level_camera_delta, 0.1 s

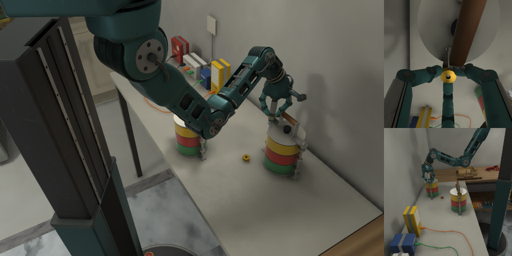R 259 680 835, -1 100 0, -98 -1 -19, 23, tips 0 -20 151, 17 10 151, -17 10 151. Base. Camera 860, -2 66 75, 100 4 0

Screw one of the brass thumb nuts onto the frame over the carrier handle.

R500499500499555499485t500503499i495497497m505497498 B500500500
